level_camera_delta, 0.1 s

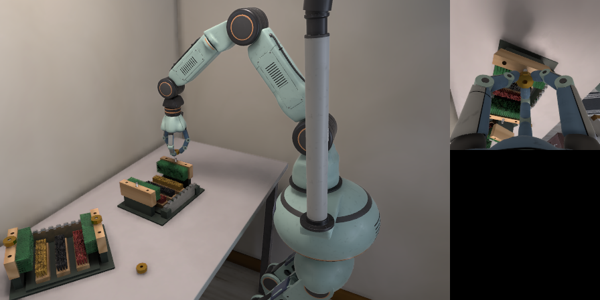R -181 562 1147, 1 100 1, 78 0 -63, 22, tips 0 -18 145, 16 10 145, -16 10 145. Base. Camera 714, 1 44 90, 100 -2 0

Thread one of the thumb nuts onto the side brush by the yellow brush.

R500504499499498501499t500530480i466476469m534477471 B500500500
